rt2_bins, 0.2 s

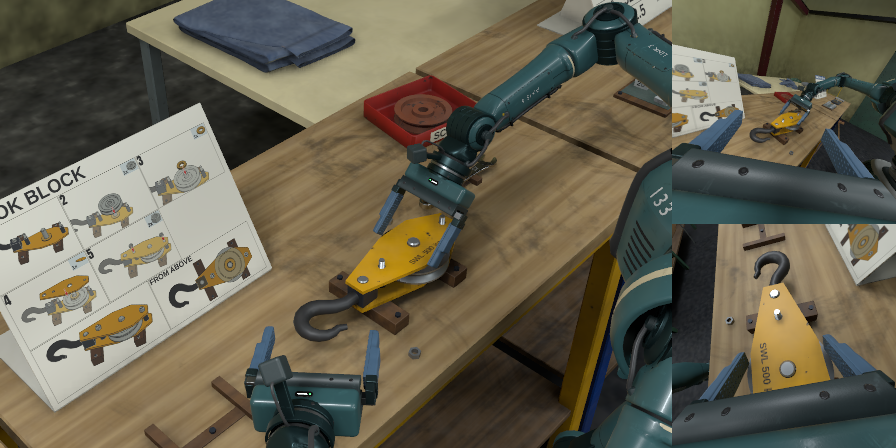R 472 -85 81, 24 63 -74, 94 -34 2, 104. L 438 320 260, 28 -96 -7, -95 -29 7, 110. Base. Camera 140 946 996, 31 -71 -63, -91 -40 0

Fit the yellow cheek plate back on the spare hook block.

0 128 128 129 128 128 128 0 128 128 128 128 128 128 0 128 128 128
